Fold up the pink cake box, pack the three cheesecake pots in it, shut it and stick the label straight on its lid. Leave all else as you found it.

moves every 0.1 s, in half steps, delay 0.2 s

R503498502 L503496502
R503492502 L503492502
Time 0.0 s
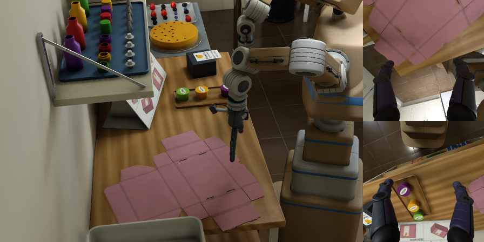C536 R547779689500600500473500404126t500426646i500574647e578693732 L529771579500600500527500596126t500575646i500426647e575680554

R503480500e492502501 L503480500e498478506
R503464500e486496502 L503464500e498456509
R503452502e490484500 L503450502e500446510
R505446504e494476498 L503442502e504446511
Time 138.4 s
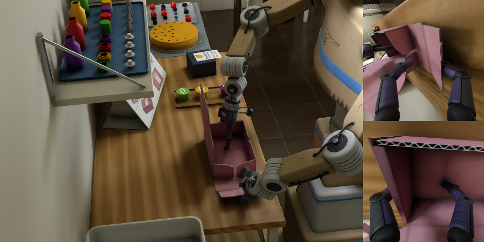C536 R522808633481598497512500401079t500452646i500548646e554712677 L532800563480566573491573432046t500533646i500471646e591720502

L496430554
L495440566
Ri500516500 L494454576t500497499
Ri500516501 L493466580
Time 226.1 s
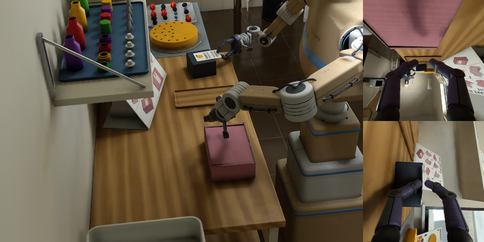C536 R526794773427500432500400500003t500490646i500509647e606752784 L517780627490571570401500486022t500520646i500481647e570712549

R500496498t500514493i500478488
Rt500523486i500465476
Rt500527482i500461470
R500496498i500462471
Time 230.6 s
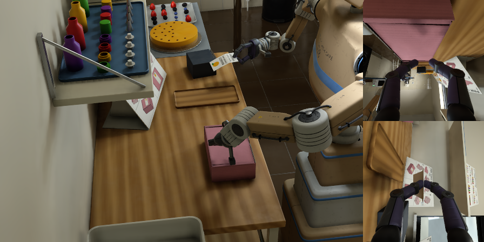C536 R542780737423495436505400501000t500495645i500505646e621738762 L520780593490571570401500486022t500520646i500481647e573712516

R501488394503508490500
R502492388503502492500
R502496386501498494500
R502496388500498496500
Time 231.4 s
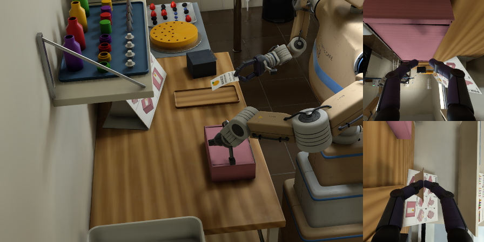C536 R540777692416505445494400500000t500495645i500505646e618733764 L520780593490571570401500486022t500520646i500481647e573712516

R502496388501498494500
R502496388501498494500e489576439
R502496388503498494500
R502496388503498494500
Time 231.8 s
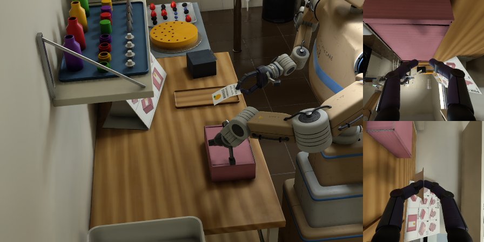C536 R540777668417509445490401500000t500495645i500505646e619749754 L520780593490571570401500486022t500520646i500481647e573712516

R501496392501498494500
R502496390501498494500
R502496390501500494500
R503496398501500494500
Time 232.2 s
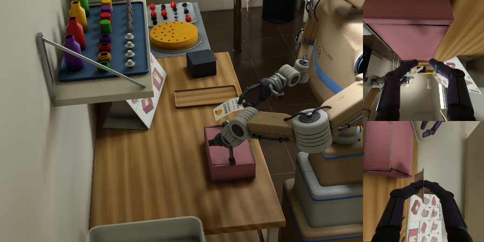C536 R539777643417512445486401499000t500495645i500505646e618765736 L520780593490571570401500486022t500520646i500481647e573712516

R502496406501498494500e486526406
R502498426e486516427
R502498450500500498500e493508447
R502498476500500498500
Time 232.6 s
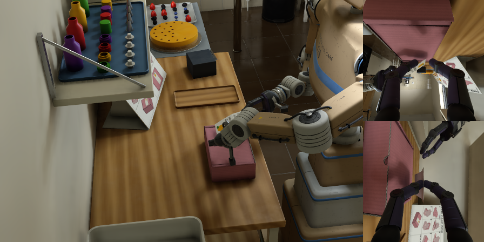C536 R539777621418515445482402499000t500495645i500505646e617774713 L520780592490570570401500486022t500520646i500481647e573712516

hold
R502496502
hold
hold
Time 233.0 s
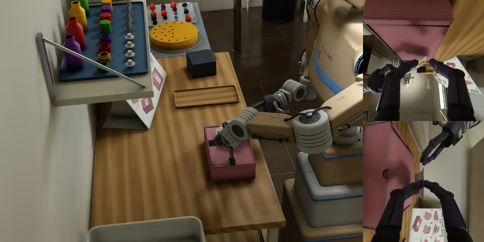C536 R539777616418516445481402498000t500495645i500505646e616775705 L520780592490570570401500486022t500520646i500481647e573712516

R502498502
hold
hold
R502498504
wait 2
R502498502
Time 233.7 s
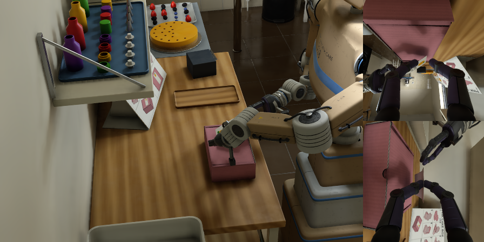C536 R539777616418517445481402499000t500495645i500505646e616775706 L520780592490570570401500486022t500520646i500481647e573712516

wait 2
R490500501500500498500
R478506498500500496500
R476514498501500492500
R484522499501500488500
R494522501499500484500
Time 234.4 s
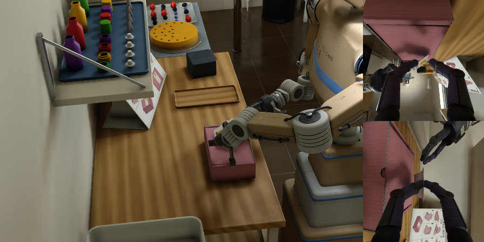C536 R537778616418518445480402498000t500495645i500505646e614775705 L520780592490570570401500486022t500520646i500481647e573712516

R504518502500500482500
R510516503502500478500
R510516501502500474500 L502498504
R506514501503500470500 L501502516500502500500
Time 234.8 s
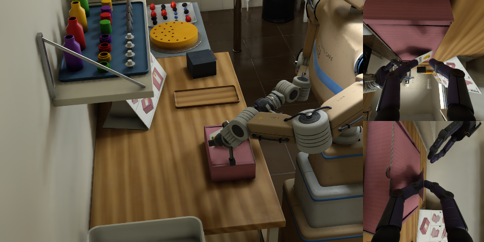C536 R534783616421527445469405498000t500495645i500505646e613775705 L520780593490570570401500486022t500520646i500481647e573712516

R504514500503498468500 L501508532500504500500
R504514504503500470500 L499514554500506500500
R506510503500500474500 L500520574500508502500
R506504503499500484500 L499524576498508502500
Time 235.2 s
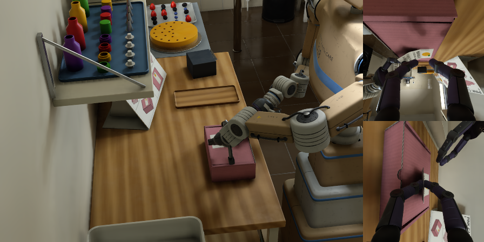C536 R536788615429544445449414497000t500495645i500505646e611775703 L520781596491570571401501487022t500520646i500481647e571713518

L500526564498506500500
L503528540
L503530516
L502526504
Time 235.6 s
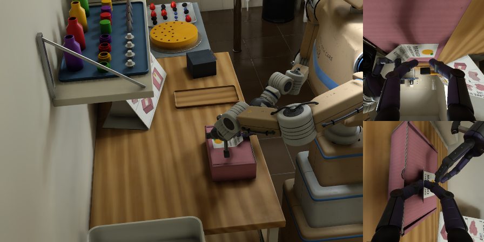C536 R536790616435553446439421497000t500495645i500505646e609775702 L519787611496571571400501493022t500520646i500481647e565717530

L502518500
hold
hold
R502496500500500498500t500520488i500469480 L506510501498500498500t500503502
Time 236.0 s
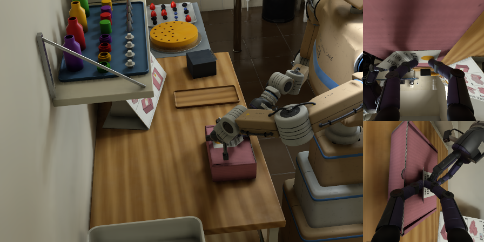C536 R536790616435553446439421497000t500495645i500505646e609775702 L519792613495570571400500494020t500518645i500481647e565720533

R502496500501500494500t500507497i500488495
R502496500501498494500t500499500i500501500 Lt500504502i500499500
R502494500501498494500t500497500i500503500
R500494500501500494500t500495500i500505500 Lt500505502
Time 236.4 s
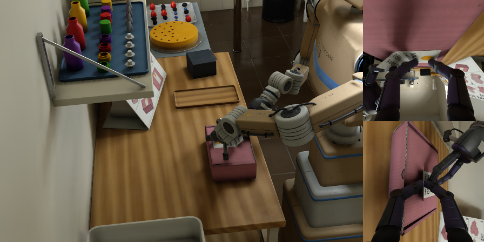C536 R536790616436554446437422497000t500494645i500505647e609775702 L518792613495570571400499493020t500518645i500481647e565720533

R500494500500500496500t500490500i500511500 Lt500506503
R502496500500500496500t500489500i500509500
R502496500501500494500t500490500i500506500 Lt500507503
R504494500501500494500t500493500 L506512501
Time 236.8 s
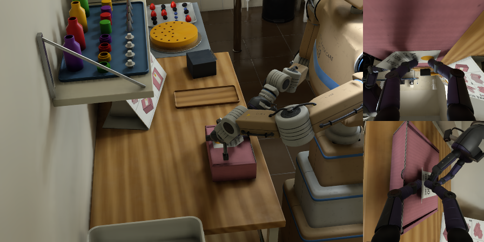C536 R536789616438557446434425496006t500488646i500510647e608775702 L518792613494570571400499493020t500518645i500481646e565720533

R504494500500500496500t500496500 Lt500508503
R510496499500500496500t500498500
R516496499 Lt500509503
R520496502t500499501
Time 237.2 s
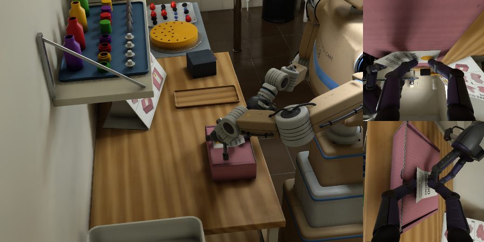C536 R536789616440560446431427496020t500479646i500516647e608775700 L518792613494570571400499494021t500517645i500480647e565720533

R522496502t500500501 Lt500509503
R524494502t500501500 Lt500509503
R526492502 Lt500510503
R526490502t500501499 Lt500511503
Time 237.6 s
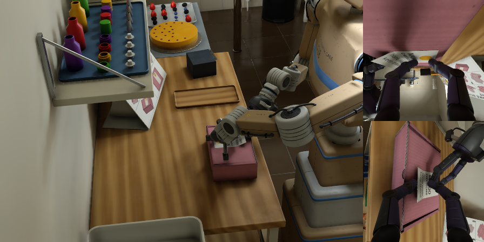C536 R538789616441560446431428496020t500480646i500516647e608775701 L519792613494570571400499494021t500518646i500480647e565720533

R528490500t500501499e493498507
R522492500t500502499 Lt500512503i500501500
Rt500503500 Lt500512503
Lt500512503
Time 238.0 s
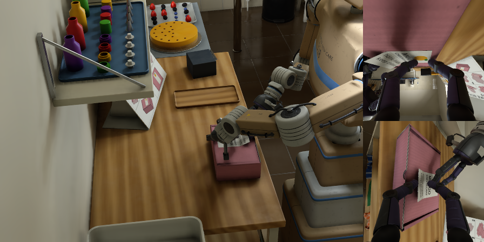C536 R543788616441560446431428495019t500481646i500516647e608774702 L519792614495570572400499494021t500518645i500480646e565720533

hold
R502498502
Lt500512503
R503492508 L506506497
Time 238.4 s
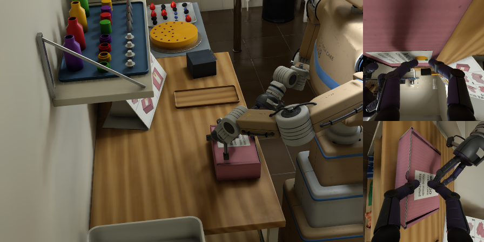C536 R544788616441560446431428495016t500484646i500516647e607774702 L519792614495570571400499494021t500519645i500481646e565720533

R504482520 L516494499t500513504
R503476534 L524484500
R498472546 L528478502
R497470552 L532476503t500494498
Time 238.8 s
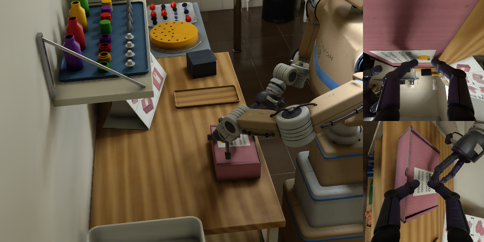C536 R544786619441560446431428495016t500484646i500516647e607774704 L521791613495571571400500493031t500528648i500481646e566720532

R496472546498500502500 L532482505t500490497
R491482539 L528490502t500490497
R489494537e483496513 L526498502
R489500535500498498500e454490520 L524500500
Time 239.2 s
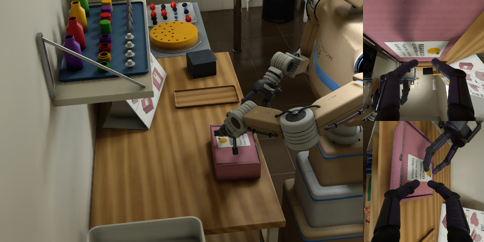C536 R542780630440559446431427496016t500484646i500516647e612774711 L527787614495571570400500493026t500524647i500481646e567718527

R489502535e441480535 L524498502
R485500539e435470553 L524500502
R473496558e435456573 L518514504
R463492581e453448584 L510524503
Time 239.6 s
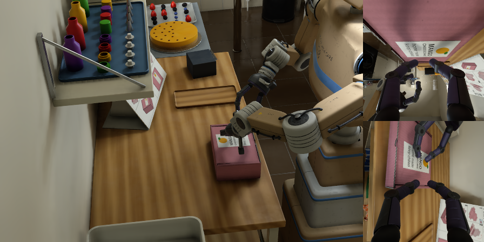C536 R538779639440559446431427496016t500484646i500516647e602770720 L533788614495571570400500493023t500520646i500481646e569720524

R458490589e475446582 L506524503
R461490583e492450572 L504518500
R470490564e498464550 L504510500
R480492542e500478528
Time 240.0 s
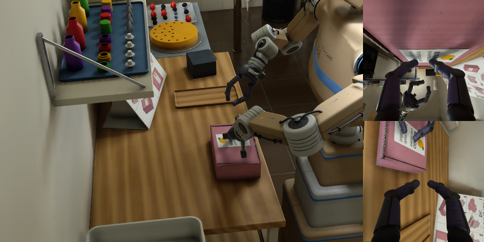C536 R530778655441560446431428496016t500484646i500516647e597762734 L533792615495571571400500493022t500519646i500481646e570722525

R490494521502500500500e499490512
L506506499
L506494497
L507476491t500502502
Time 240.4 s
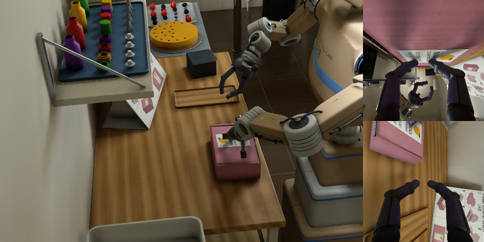C536 R526776663441560446431428496016t500484646i500516647e597756742 L533792615494570571400499493021t500519645i500481646e570722525

L506450476
L512438457t500500501
L520448433t500499499
L524460414
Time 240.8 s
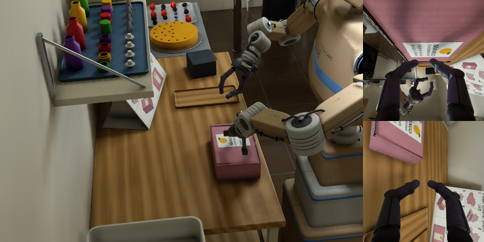C536 R526777663441560446431428495016t500484646i500516647e597756742 L534785611495571570400500493023t500521647i500481646e571719521

R502498498 L524468406e550470436
L527470402e554466438
L526470404
L524468408
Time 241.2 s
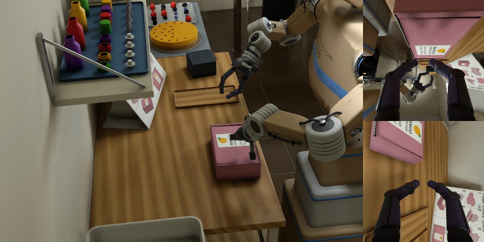C536 R526777663441560446431428495016t500484646i500516647e597756742 L539777593495571570400500493022t500520646i500481646e580712508

L524470412
L523474420
L517480441
L512484459
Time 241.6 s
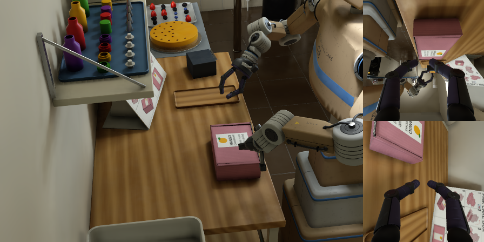C536 R527777663441560446431428495016t500484646i500516647e597756742 L544771573495571571400500493022t500520646i500481646e593707496

L506492480
hold
hold
hold
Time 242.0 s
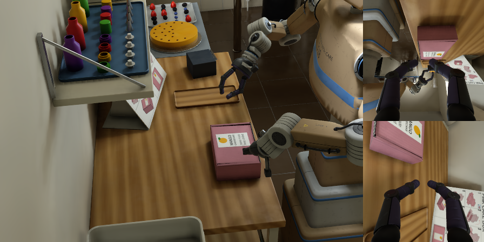C536 R526777663441560446431428495016t500484646i500516647e597756742 L546769565495571571400500493022t500520646i500481646e599705493

hold
hold
L504496502
hold
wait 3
